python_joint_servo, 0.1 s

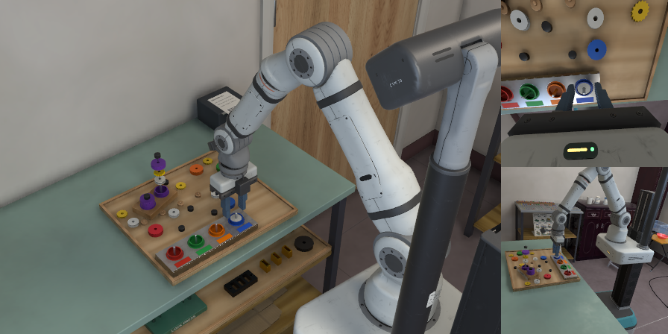R joints -11 34 115 0 31 7, 531 91 61, 0 0 -100, 8 -100 0, 38. Torso joints 500. Base. Camera -476 750 1161, 64 -45 -63, -57 -82 0
arm.servo_j([-0.192, 0.592, 2.004, -0.004, 0.543, 0.115])
arm.gripper.move(0.038)
torso.move(0.500)
base.move(0.000, 0.000, 0.000)

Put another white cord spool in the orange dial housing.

arm.servo_j([-0.165, 0.644, 1.868, -0.003, 0.629, 0.088])
